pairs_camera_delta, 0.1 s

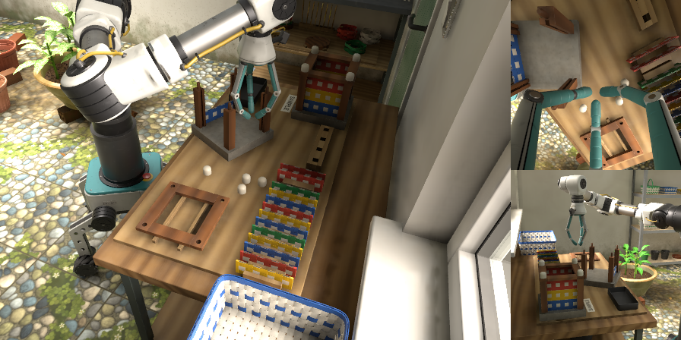R -7 -138 939, -6 72 69, 20 68 -70, 13, tips 0 -13 199, 11 7 199, -11 6 199. Base. Camera 1481, 5 -75 -67

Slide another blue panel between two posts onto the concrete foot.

position x=+36 y=+81 z=-28 rotation rx=-1.9 ry=+9.7 rz=+8.5 grip=+1 thumb thumb_x=+0 thumb_y=+0 thumb_z=+0 index index_x=+0 index_y=+0 index_z=+0 middle middle_x=+1 middle_y=+0 middle_z=+0 | base forward=+0 left=+0 turn_left=+0.0
